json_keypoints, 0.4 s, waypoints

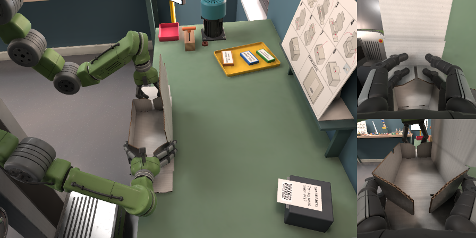R 492 -40 849, 0 97 -26, 100 0 0, 126, tips 19 -75 144, 18 91 136, -18 90 137, -18 -74 146. L 492 203 864, 8 -2 -100, 100 4 8, 35, tips 18 25 147, 18 -25 147, -18 -23 147, -18 22 146. Base. Camera 653 -668 1633, -5 69 -72, 100 -1 -8
{"right": {"points": [492.6, -155.8, 880.7, 419.3, -40.1, 849.5, 565.4, -39.8, 849.4], "thumb": [18.8, -74.7, 143.6], "index": [18.4, 91.3, 136.1], "middle": [-18.4, 89.8, 137.2], "ring": [-18.4, -74.1, 145.6]}, "left": {"points": [481.9, 205.1, 983.5, 519.0, 203.8, 866.2, 464.7, 201.4, 861.7], "thumb": [18.5, 25.2, 147.0], "index": [18.4, -25.4, 146.9], "middle": [-18.4, -23.5, 146.7], "ring": [-18.4, 22.2, 146.1]}, "base": [0.0, 0.0, 0.000]}

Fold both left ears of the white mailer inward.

{"right": {"points": [491.4, -155.8, 876.5, 418.1, -40.3, 845.3, 563.5, -39.5, 845.4], "thumb": [18.8, -74.5, 143.7], "index": [18.4, 80.7, 142.2], "middle": [-18.4, 80.9, 141.7], "ring": [-18.4, -54.8, 150.6]}, "left": {"points": [486.8, 153.3, 983.5, 523.8, 153.8, 866.1, 469.4, 151.3, 861.7], "thumb": [18.5, 25.8, 147.0], "index": [18.4, -25.3, 146.9], "middle": [-18.4, -24.4, 146.9], "ring": [-18.4, 25.1, 147.3]}, "base": [0.0, -0.1, 0.000]}
